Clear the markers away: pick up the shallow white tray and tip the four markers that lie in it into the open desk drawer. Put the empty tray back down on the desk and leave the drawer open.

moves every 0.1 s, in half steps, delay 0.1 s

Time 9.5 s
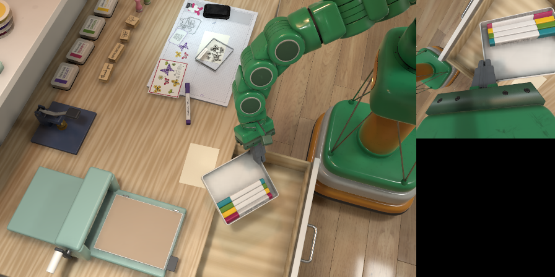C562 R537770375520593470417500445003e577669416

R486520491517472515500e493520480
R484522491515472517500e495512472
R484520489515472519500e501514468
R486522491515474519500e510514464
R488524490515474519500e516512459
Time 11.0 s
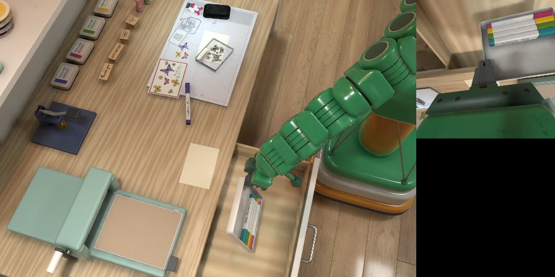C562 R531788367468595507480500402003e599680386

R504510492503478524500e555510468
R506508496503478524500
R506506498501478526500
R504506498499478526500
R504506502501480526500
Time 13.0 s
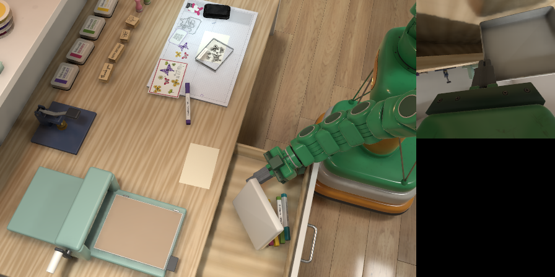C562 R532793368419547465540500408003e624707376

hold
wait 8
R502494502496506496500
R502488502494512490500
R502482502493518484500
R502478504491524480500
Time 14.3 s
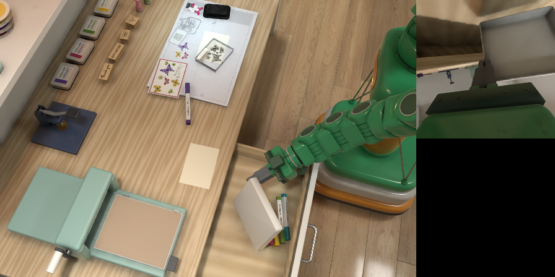C562 R532792369420550468534496406003e624701376

R502474502489526478500
R504476502489526476500
R504476502489526476500
R504474500489526476500
R504474502489526476500
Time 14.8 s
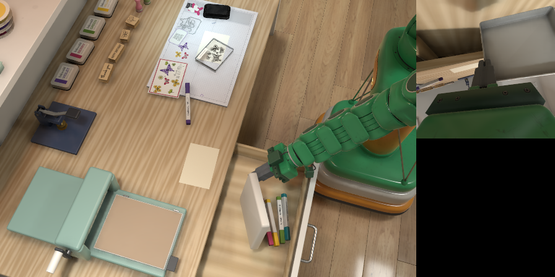C562 R533786369426565482507481402003e620683379

R506474504489526476500
R506474502489528476500
R504474500489528478500
R504474502489526478500
R504474500489526476500
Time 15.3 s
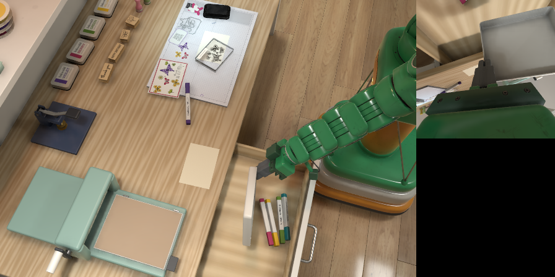C562 R535779370440579493477474406003e618672382

R506476502489526476500
R504478502489526476500
R502476502489528476500
R502476504487528477500
R500476504487526477500
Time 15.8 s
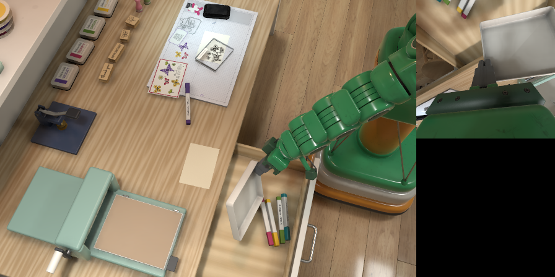C562 R536772371458591498447474419003e613665387

R498480506487526477500
R492480506485528479500
R488480505485528479500
R488484511485528479500
R484484511483528481500
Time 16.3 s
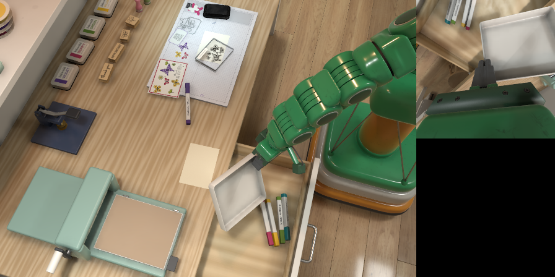C562 R535766372477597494424478439003e601660395

R479486513483528481500
R475488513483528483500
R471492517481528483500
R467494519481528485500
R461494522479530487500
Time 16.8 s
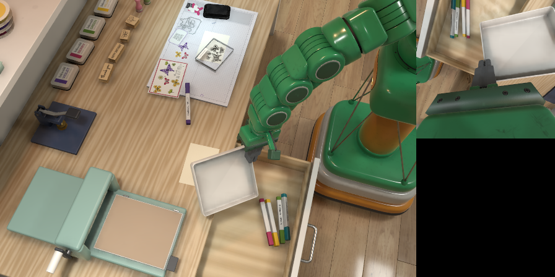C562 R528763376491598482407485465003e585657408

R455496524478530489500
R447500528478528491500
R441504530478528493500
R434508535478530495500
R428512539476530497500
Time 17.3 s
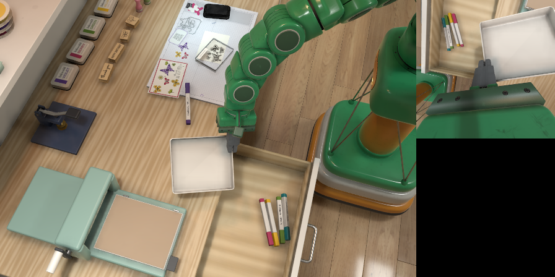C562 R514764383493593465401491495003e569660425

R420516543476530501500
R416520545478530503500
R412522548478530503500
R410524548478530505500
R412524548478530505500
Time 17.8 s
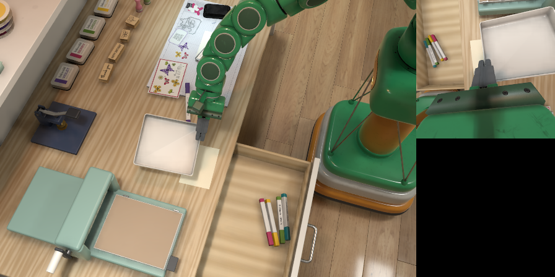C562 R491769396481584449404493525003e554670444

R414528548478528505500
R412530546478528505500
R414534540478528505500
R427544529482524505500
R443552516488518503500
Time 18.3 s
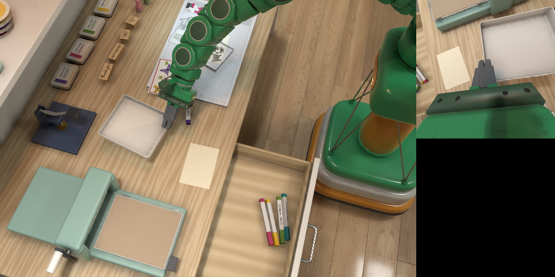C562 R467778408464571440414499551003e541687459

R470558499494510502500
R488554490
R497542488
R500534492
R500518496
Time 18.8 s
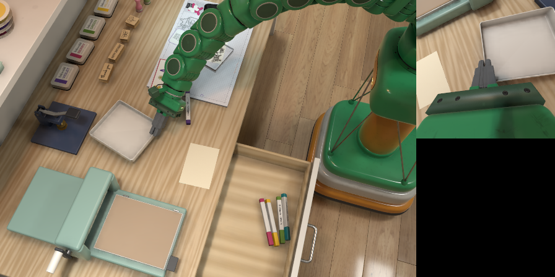C562 R461792408459568440417500556003e537700458

R500504498
hold
hold
R500498500500500500524
hold
hold
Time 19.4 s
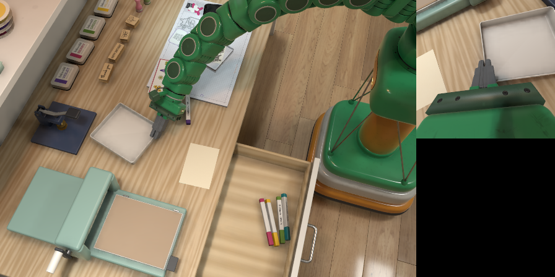C562 R461793408459568440417500556011e537700458

R502500498
hold
R500500500
R500490500
R500472500
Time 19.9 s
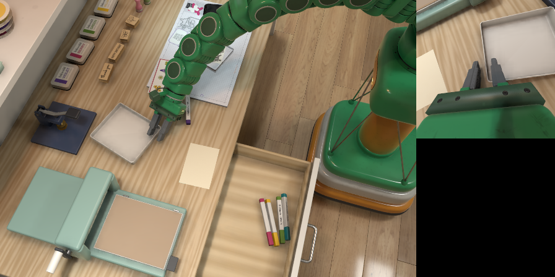C562 R461793407459568440417500556027e537700458

R504454504500500500540
R509440514500500500540
R515430525500500500540
R523426535500500500540
R528432539500500500531e530436539
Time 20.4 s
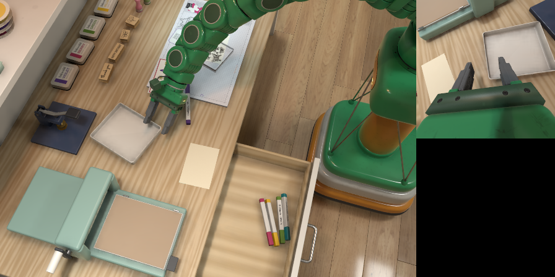C562 R463778411458568440417500556071e543685462

R526438537e528444539
R528444539e528446543
R527454533e520452547
R513474517e504468542
Re492482538
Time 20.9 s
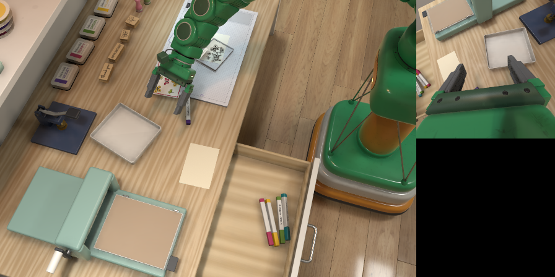C562 R469764420459568439417500556094e550675465

Re491488534
Re491490532
Re491490532
hold
hold
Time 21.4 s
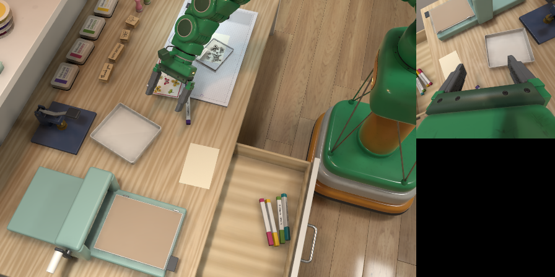C562 R469763420459568439417500556094e550675465

hold
hold
hold
hold
hold
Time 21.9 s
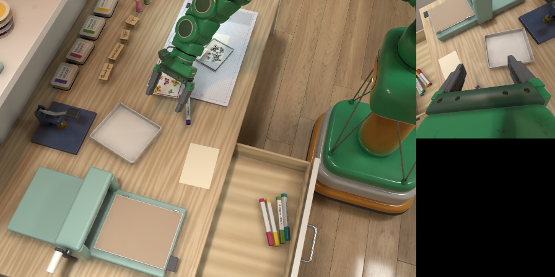C562 R469763420459568439417500556094e550675464

hold
hold
hold
hold
hold
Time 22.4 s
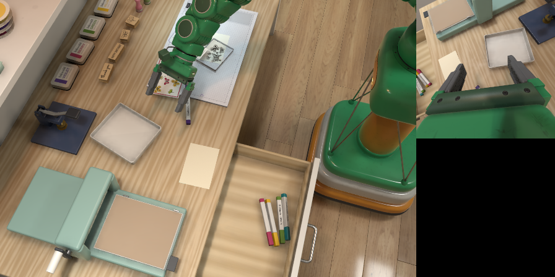C562 R469764420459568440417500556094e550675464

done
